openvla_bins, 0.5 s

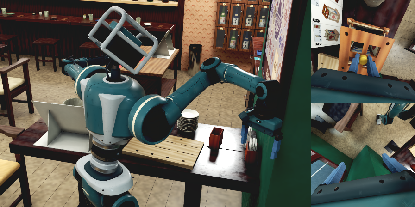R 346 148 1143, -2 91 41, -63 -34 70, 110. L -270 -73 2098, -2 91 42, 22 -41 89, 23. Base. Camera 1800, 3 -91 -41

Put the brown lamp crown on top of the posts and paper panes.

128 128 128 128 128 128 255 108 129 132 128 126 127 0 128 128 128
